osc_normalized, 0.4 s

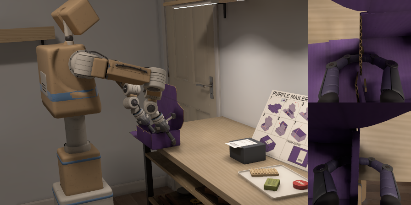R 452 -130 853, 46 -1 -89, -1 -100 0, 12, tips 0 -25 129, 0 4 128. L 450 102 842, 53 -3 -85, -5 -100 0, 0, tips 0 10 128, 0 -5 128. Base. Camera -340 -1933 1458, 36 91 -19, 93 -37 -6

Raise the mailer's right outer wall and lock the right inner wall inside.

[0.000, -0.003, -0.001, 0.000, 0.000, 0.000, 1.00, 0.000, 0.022, -0.002, 0.000, -0.030, -0.004, 0.000, -0.002, 0.000, 0.000, 0.000, 0.000, 1.00, 0.000, 0.000, 0.000, 0.000, 0.000, 0.000, 0.000, 0.000, 0.000]
